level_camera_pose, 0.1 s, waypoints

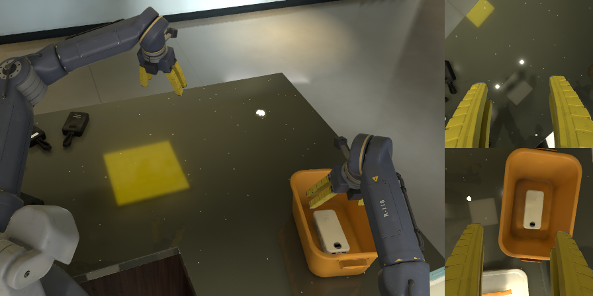R 335 854 751, -4 95 32, 99 0 12, 100. L -129 790 1122, 10 95 30, 95 0 -32, 89. Camera 1121, 4 68 73, 100 -6 0
R584713438496595532599500512100 L468698530510595530595500468089

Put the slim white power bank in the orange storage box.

done
